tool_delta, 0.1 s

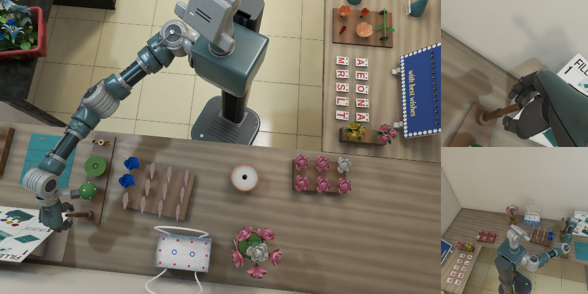R -550 1069 -10, 0 100 1, -17 1 -98, 31, tips 15 24 124, 24 70 125, 6 70 125, -10 40 67, -21 39 60. Base. Camera 1238, 0 97 22, 100 0 0

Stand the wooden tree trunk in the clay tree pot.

R500500500500500500492t500504500i500496500m500496500l500500500
